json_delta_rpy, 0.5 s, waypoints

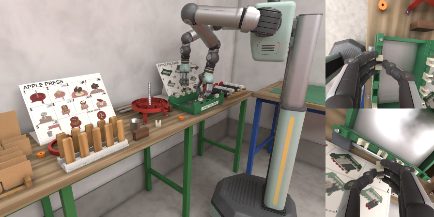R 567 -119 133, 0 -1 -100, -25 97 -1, 9, tips 0 -13 144, 23 11 146, 0 14 147, -23 10 146. L 388 71 115, 20 18 -96, 94 -33 13, 9, tips 0 14 145, 23 -12 146, 0 -14 147, -23 -10 146. Base. Camera 41 1343 499, 41 -85 -34, -90 -43 -1

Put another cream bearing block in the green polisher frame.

{"right": {"position": {"x": 0.3, "y": 0.0, "z": 0.2}, "grip": 0.00, "thumb": {"thumb_x": 0.0, "thumb_y": 2.2, "thumb_z": -0.9}, "index": {"index_x": 0.0, "index_y": 0.2, "index_z": -0.5}, "middle": {"middle_x": 0.0, "middle_y": -3.8, "middle_z": -1.1}, "ring": {"ring_x": 0.0, "ring_y": 0.4, "ring_z": -0.4}}, "left": {"position": {"x": 0.0, "y": 0.0, "z": -2.0}, "rotation": {"roll": -0.7, "pitch": -0.7, "yaw": 0.0}, "grip": 0.05, "thumb": {"thumb_x": 0.0, "thumb_y": -1.7, "thumb_z": -0.4}, "index": {"index_x": 0.0, "index_y": -0.2, "index_z": 0.0}, "middle": {"middle_x": 0.0, "middle_y": 2.1, "middle_z": -0.8}, "ring": {"ring_x": 0.0, "ring_y": -0.2, "ring_z": 0.0}}, "base": {"forward": 0.3, "left": -0.7, "turn_left": 0.0}}
